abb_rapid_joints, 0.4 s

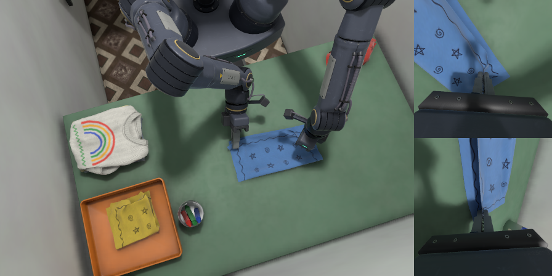R joints -15 64 19 120 -121 69 47, 457 -46 19, 68 -19 -70, 72 1 70, 2. L joints -10 51 -10 94 -20 39 -119, 504 172 14, 0 0 -100, -68 74 0, 2. Torso joints 496. Base. Camera 653 -196 984, -24 7 -97, 29 96 0
T_ROB_R: MoveAbsJ [-14.8,64.4,18.9,120.0,-121.2,69.4,46.8], vmax, fine, tool0;
T_ROB_R: g_MoveTo 1.8;
T_ROB_L: MoveAbsJ [-9.8,50.9,-10.5,93.9,-19.7,38.6,-118.5], vmax, fine, tool0;
T_ROB_L: g_MoveTo 2.1;
Set_torso [495.9];
Set_base [0.0,0.0,0.0];

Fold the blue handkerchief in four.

T_ROB_R: MoveAbsJ [-14.9,64.4,18.9,120.0,-121.1,69.4,46.8], vmax, fine, tool0;
T_ROB_R: g_MoveTo 2.9;
T_ROB_L: MoveAbsJ [-9.3,50.4,-10.6,94.9,-19.9,37.8,-118.8], vmax, fine, tool0;
T_ROB_L: g_MoveTo 18.1;
